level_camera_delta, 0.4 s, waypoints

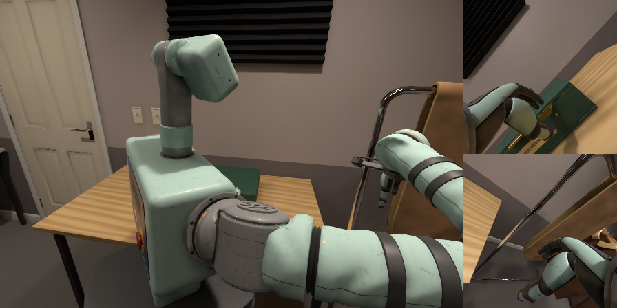R 427 325 522, 7 100 6, 71 -9 70, 70, tips 13 -2 105, 18 80 105, 4 81 105. L 39 600 919, 11 79 61, -15 62 -77, 44, tips 13 -12 105, 18 -68 105, 3 -68 106. Base. Camera 703, 0 37 93, 100 -1 0

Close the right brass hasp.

R500500500500500500501m500500500 L499503501500500500499t500500500i500501500
